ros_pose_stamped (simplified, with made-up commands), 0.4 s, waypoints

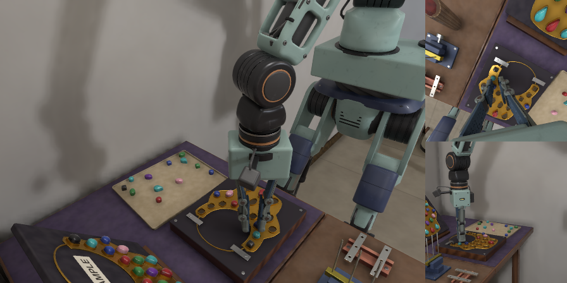R 516 25 66, 0 0 -100, 68 -73 0, 17. Base. Camera 843 246 494, -60 -59 -54, -69 72 -3
pose: {position: {x: 0.5161, y: 0.0248, z: 0.0663}, orientation: {x: 0.931, y: 0.365, z: -0.001, w: 0.000}}
gripper: {position: 0.0167}
base: {forward: 0.0000, left: 0.0000, turn_left: 0.000}

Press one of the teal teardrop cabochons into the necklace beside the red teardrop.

pose: {position: {x: 0.5262, y: -0.0571, z: 0.0727}, orientation: {x: 0.823, y: 0.568, z: -0.001, w: 0.001}}
gripper: {position: 0.0237}
base: {forward: -0.0001, left: 0.0002, turn_left: 0.000}
